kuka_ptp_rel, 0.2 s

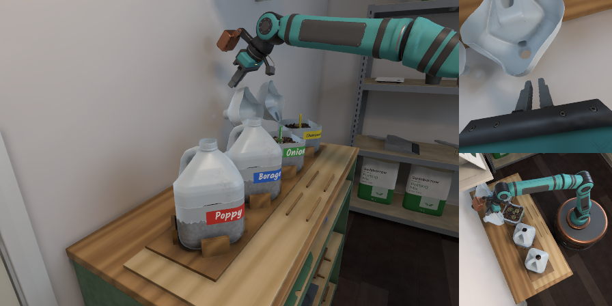R joints -8 11 72 9 57 -13, 890 141 316, 62 21 -76, -32 95 0, 14. Camera 124 787 436, 73 -59 -36, -64 -77 -2

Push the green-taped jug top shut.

PTP_REL {A1 0.39, A2 0.48, A3 0.81, A4 0.44, A5 -1.22, A6 -0.72}
